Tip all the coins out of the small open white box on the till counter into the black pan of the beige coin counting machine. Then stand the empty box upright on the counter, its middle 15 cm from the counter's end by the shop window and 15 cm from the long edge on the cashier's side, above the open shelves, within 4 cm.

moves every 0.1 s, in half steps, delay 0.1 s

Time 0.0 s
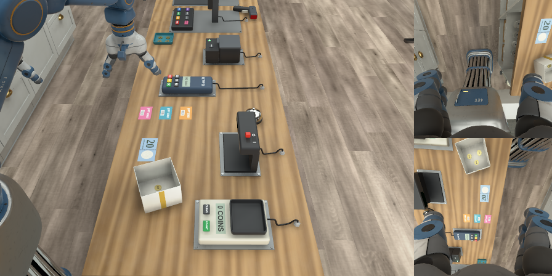C546 R446635452500600500400500501115t500428616i515570617m485570617e418557383 L353645457500600500600500499115t500572616i515429617m485429617e309558402

hold
R510522492497508503500t500505500i500494500m500494500
R525558481494518506500t500511500i500488500m500488500
R534578474491528509500t500511500i500489500m500489500
R532580475489532512500t500510499i500490499m500490499
R530574477489534512500t500510499i500490499m500490499
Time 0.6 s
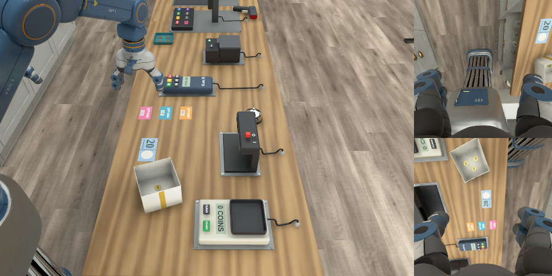C546 R452649448492600494402494520096t500440616i515558618m485558618e423563388 L353645457500600500600500499115t500572616i515429617m485429617e309558402

R527570478489534512500t500511500i500489500m500489500
R525568479489532512500t500511500i500488500m500488500
R523566480489532512500t500512500i500488500m500488500 L499498498
R521566480489534512500t500511500i500488500m500488500
R520564483489534512500t500511500i500488500m500488500
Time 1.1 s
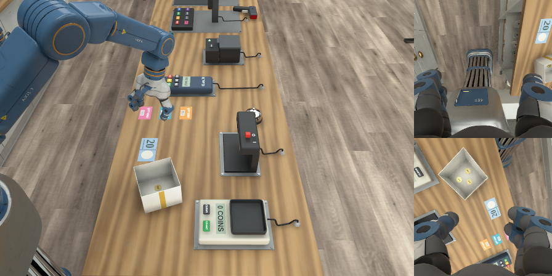C546 R458668442478597488415487550065t500455616i515542618m485542618e431575395 L353645457500600500600500499115t500572616i515429617m485429617e309558402

R518560484489534512500t500512500i500488500m500488500
R514558485489534512500t500503500i500499500m500499500
R512556485489534512500t500507498i500494499m500494499
R513554487489534512500t500504500i500497500m500497500
R511552488489532512500t500504499i500496499m500496499
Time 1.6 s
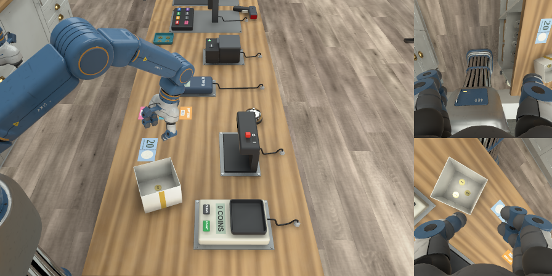C546 R462684438463592488437485576045t500466616i515533617m485533617e439590399 L353645457500600500600500499115t500572616i515429617m485429617e309558402

R507552489489532512500t500510497i500491498m500491498
R505548490489534512500t500501500i500499500m500499500
R504546492489534512500t500507498i500494498m500494498
R502550493491530511500t500498502i500501501m500501501
R497556492492528509500t500498501
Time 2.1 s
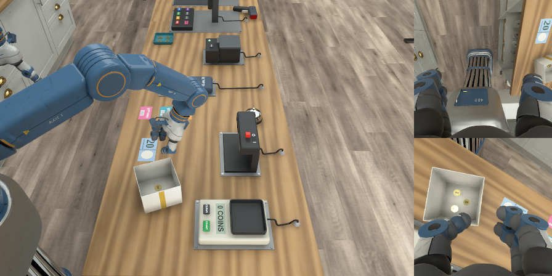C546 R464698436449586492465487593033t500472614i515527616m485527616e444605400 L353645457500600500600500499115t500572616i515429617m485429617e309558402

R498544494494520506500
hold
R499502498
hold
hold
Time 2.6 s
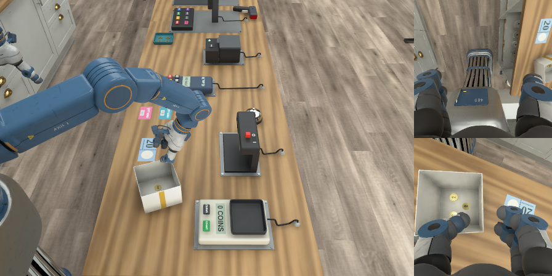C546 R463704435446584495474489596038t500469616i515529617m485529617e446610400 L353645457500600500600500499115t500572616i515429617m485429617e309558402

hold
R489528504t500503500i500497500m500497500
R477558508t500504500i500495500m500495500
R477568506t500504500i500495500m500495500
R485562501t500504500i500495500m500495500
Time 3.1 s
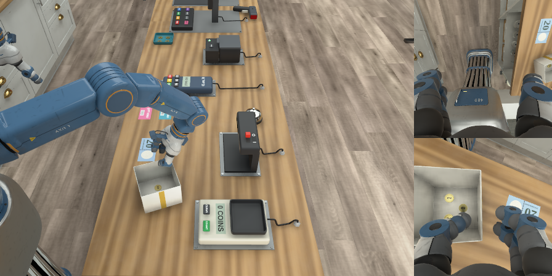C546 R460714437446584494474489596031t500472616i515526618m485526618e445617401 L353645457500600500600500499115t500572616i515429617m485429617e309558402

R492550496t500504500i500496500m500496500
R494538496t500501499i500498499m500498499
R497520497t500506498i500494498m500494498
Rt500501500i500499500m500499500
Rt500505498i500496498m500496498
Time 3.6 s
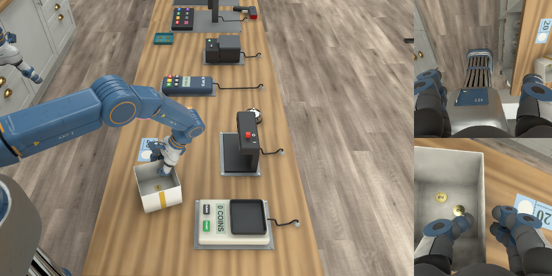C546 R459722436446584495474489596021t500477615i515521617m485521617e446624402 L353645457500600500600500499115t500572616i515429617m485429617e309558402

Rt500499501i500500501m500500501
Rt500502501i500497501m500497501
hold
Rt500503501i500496500m500496500
Rt500504501i500495500m500495500
Rt500504500i500495500m500495500
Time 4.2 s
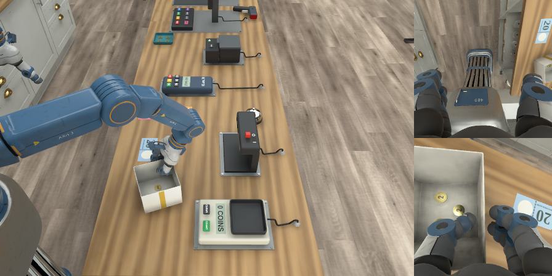C546 R459722436446584495474489596015t500480616i515517618m485517618e446623402 L353645457500600500600500499115t500572616i515429617m485429617e309558402

Rt500505500i500494502m500494502
Rt500506500i500493502m500493502
Rt500505500i500492501m500492501
Rt500506500i500493499m500493499
Rt500503498i500496498m500496498
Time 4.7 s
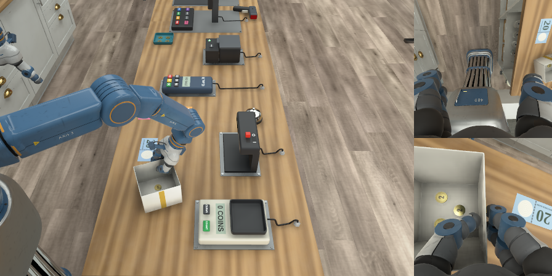C546 R459722436446584495474489596001t500487616i515510621m485510621e446623402 L353645457500600500600500499115t500572616i515429617m485429617e309558402

Rt500508495i500491496m500491496
R500498500t500513490i500487493m500487493
R500484500t500516488i500486492m500486492
R500464500
R499442498t500515489
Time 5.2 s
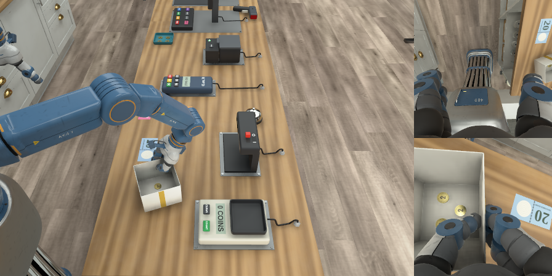C546 R459719436446584495474489596000t500488615i515507619m485507619e446620402 L353645457500600500600500499115t500572616i515429617m485429617e309558402

R499436498
R499456498
hold
R500498500
hold
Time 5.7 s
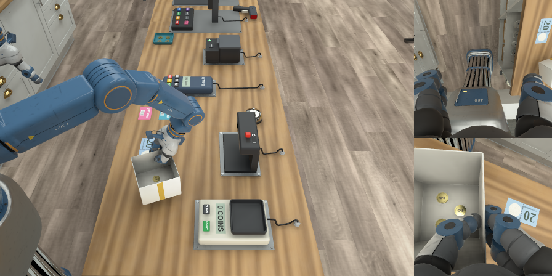C546 R459710436446584495474489596000t500488615i515507619m485507619e445612401 L353645457500600500600500499115t500572616i515429617m485429617e309558402

R502496499501500497500
R509482495504504486500
R520468491508510472500
R535462486508512466500
R551464481508512466500
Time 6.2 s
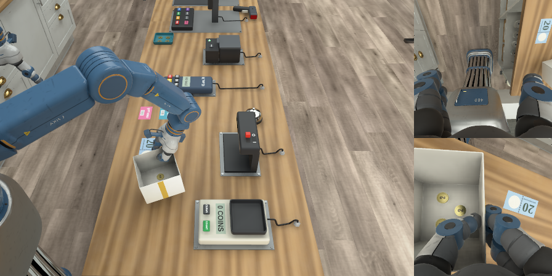C546 R463705434461592501477489597000t500488615i515507619m485507619e444599398 L353645457500600500600500499115t500572616i515429617m485429617e309558402

R566466476509512465500
R580468473509512465500
R591468470509512465500
R597468468507512464500
R599470467507512464500
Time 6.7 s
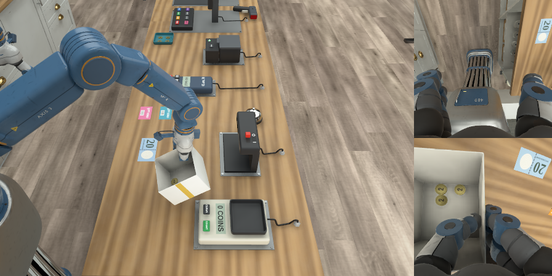C546 R485696427494599512485487598000t500488615i515507619m485507619e443587390 L353645457500600500600500499115t500572616i515429617m485429617e309558402

R599472467509512465500
R597476468509512465500
R597476470509512463500
R597480468509512463500
R597484468509514465500
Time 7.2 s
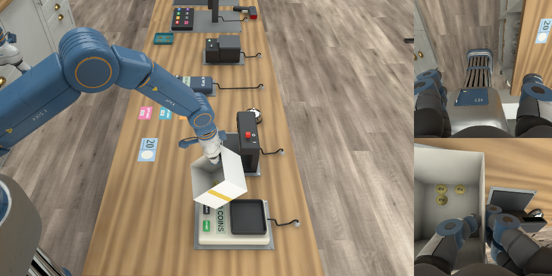C546 R512690418529594519491483598000t500488615i515507619m485507619e445586384 L353645457500600500600500499115t500572616i515429617m485429617e309558402

R595490468509512465500
R597494468509512463500
R597498468509512463500
R595502470509512465500
R593512469509512465500
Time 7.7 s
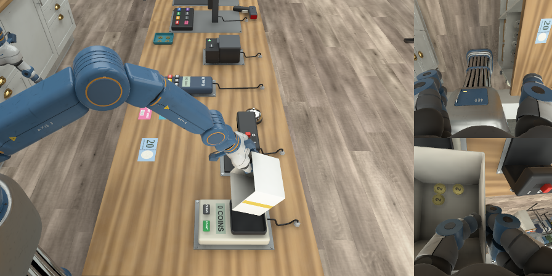C546 R538688409560577521496476597000t500488615i515507619m485507619e451595379 L353645457500600500600500499115t500572616i515429617m485429617e309558402

R587518471508512468500
R553514482504508480500
R517506494501502491500
hold
hold
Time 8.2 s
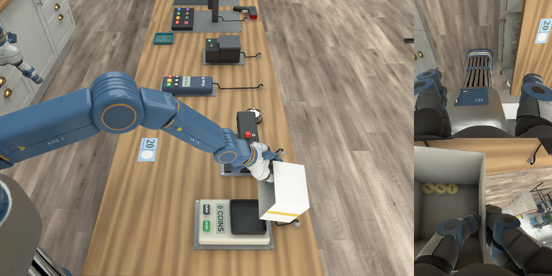C546 R551691405572566521497473596000t500488615i515507619m485507619e455605377 L353645457500600500600500499115t500572616i515429617m485429617e309558402

hold
hold
hold
R500500500
hold
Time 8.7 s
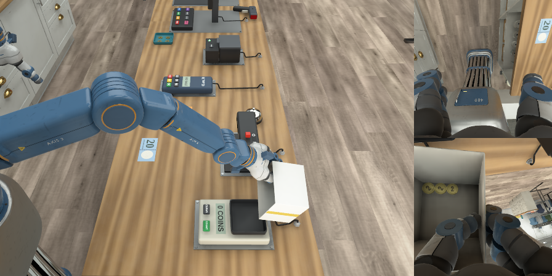C546 R550691405572566521497473596000t500488615i515507619m485507619e455605377 L353645457500600500600500499115t500572616i515429617m485429617e309558402

hold
hold
R489508497499504484500e497500509
R480516496498508469500
R475518496497510467500
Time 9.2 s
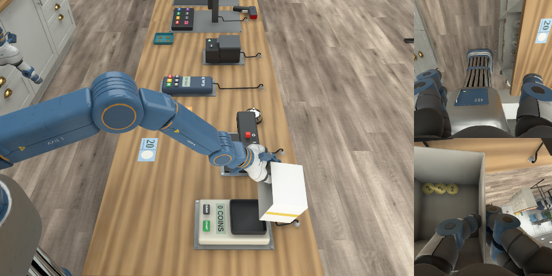C546 R548693405580558518497474597000t500488615i515507619m485507619e455605379 L353645457500600500600500499115t500572616i515429617m485429617e309558402

R480512496499508471500
R482510497499506477500
R487508498498504482500
R491504499499504484500
R491506499497504486500
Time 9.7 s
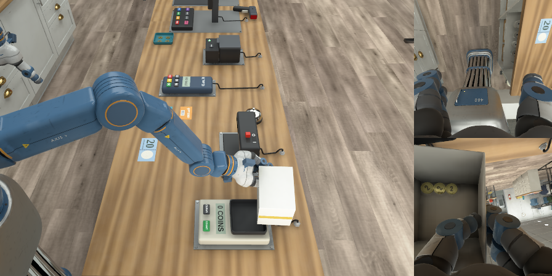C546 R544696404591540513497476597000t500488615i515507619m485507619e454610384 L353645457500600500600500499115t500572616i515429617m485429617e309558402

R490504501497504486500
R490502501499504485500
R492502501499504485500
R492502501497504486500
R490502501497504486500
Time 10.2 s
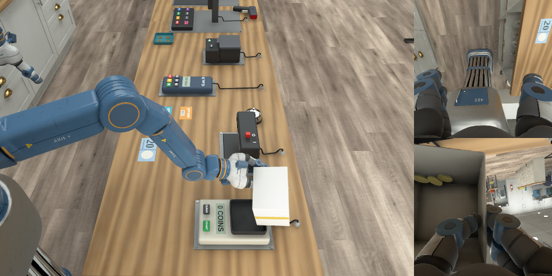C546 R542697405595528509498478597000t500488615i515507619m485507619e453615388 L353645457500600500600500499115t500572616i515429617m485429617e309558402

R492500501497504486500
R490502501497504486500
R490500501497506486500
R489500504497506484500
R489502504496506482500
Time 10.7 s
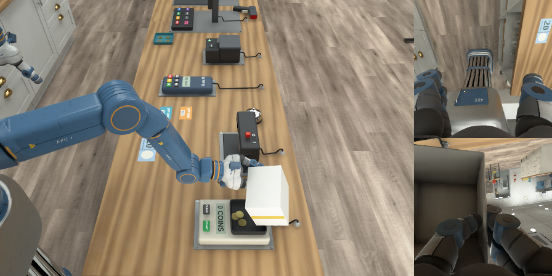C546 R539698406599515504499480598000t500488615i515507619m485507619e451621392 L353645457500600500600500499115t500572616i515429617m485429617e309558402

R487504504494508481500
R489504504494508481500
R492502503497504486500
hold
hold
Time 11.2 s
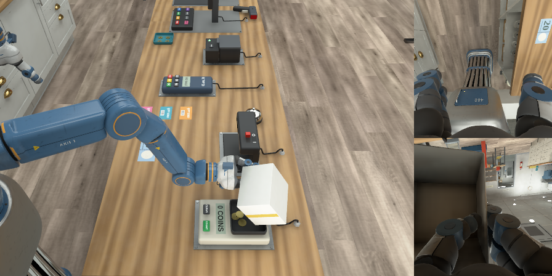C546 R537698406600502499502483599000t500488615i515507619m485507619e450628395 L353645457500600500600500499115t500572616i515429617m485429617e309558402

hold
hold
R499498498
hold
hold
hold
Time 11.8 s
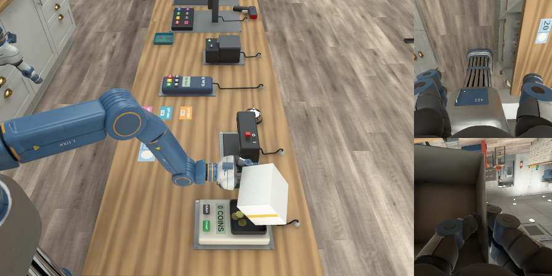C546 R537698406600502499502483599000t500488615i515507619m485507619e450628395 L353645457500600500600500499115t500572616i515429617m485429617e309558402

R496490499497498516500e505456490 Le501500502
R491480499496494533500
R484478497497492537500
R475486496497492537500
R472488497496494537500
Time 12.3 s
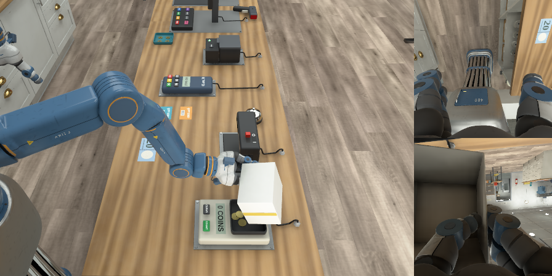C546 R533695406596528504500486599000t500488615i515507619m485507619e450610391 L353645457500600500600500499115t500572616i515429617m485429617e309558402

R468490498496494537500
R459492497496492537500
R454492494496492539500
R447492492498494539500
R441492494497494537500
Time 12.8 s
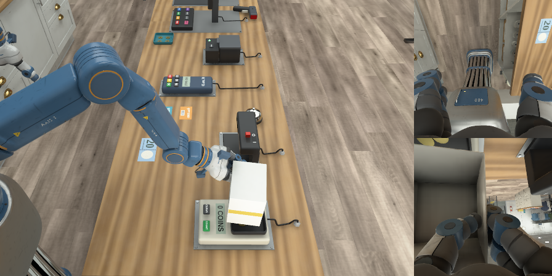C546 R522693405580560508498489599000t500488615i515507619m485507619e447591386 L353645457500600500600500499115t500572616i515429617m485429617e309558402

R437494496496492537500
R437496494496492537500 L500500500
R435498494496492537500
R435500494496492537500
R435502496497494537500
